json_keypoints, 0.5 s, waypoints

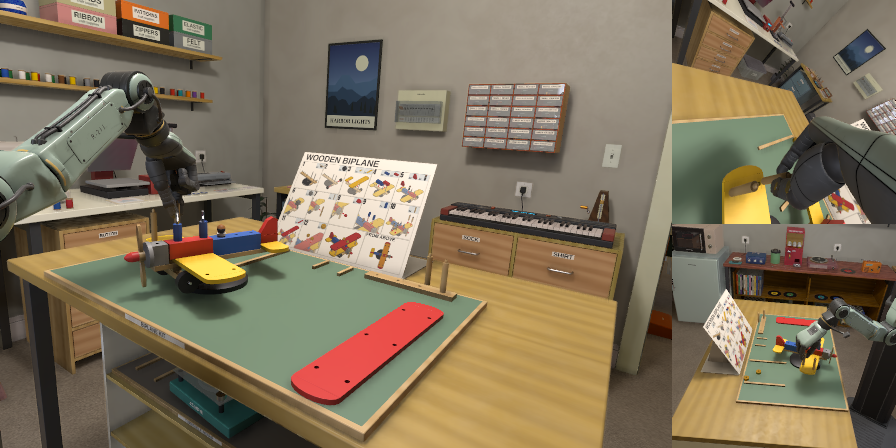R 469 -314 146, -10 -18 -98, 89 -46 -1, 0, tips 21 41 149, 22 67 150, 8 54 76, -14 52 68. Base. Camera -495 -254 332, 89 -40 -22, -40 -91 5
{"arm": {"points": [481.1, -291.6, 263.8, 460.1, -308.9, 146.5, 478.0, -318.2, 146.4], "thumb": [20.8, 41.4, 148.7], "index": [21.9, 67.3, 150.3], "middle": [8.5, 54.1, 75.7], "ring": [-13.6, 52.0, 67.6]}, "base": [0.0, 0.0, 0.000]}

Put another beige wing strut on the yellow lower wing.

{"arm": {"points": [481.4, -291.2, 261.3, 460.0, -308.9, 144.1, 477.8, -318.1, 144.0], "thumb": [21.8, 52.4, 145.7], "index": [23.7, 56.2, 146.7], "middle": [8.5, 53.6, 75.8], "ring": [-13.6, 51.4, 67.5]}, "base": [-0.2, 0.0, 0.000]}
